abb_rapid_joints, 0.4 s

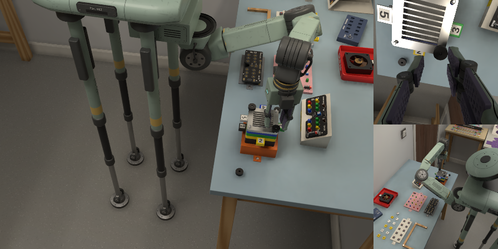R joints -9 112 63 100 62 111 153, 521 -308 161, 0 0 -100, 96 27 0, 34. Torso joints 548. Base. Camera 443 -1081 1025, -15 63 -77, 98 22 0
MoveAbsJ [-9.4,111.7,62.9,100.1,62.0,110.6,153.1], vmax, fine, tool0;
g_MoveTo 33.7;
Set_torso [548.3];
Set_base [0.0,0.0,0.0];

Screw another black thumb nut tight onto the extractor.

MoveAbsJ [-6.6,118.7,68.7,99.0,57.3,104.0,101.9], vmax, fine, tool0;
Set_base [-0.1,-0.2,0.0];
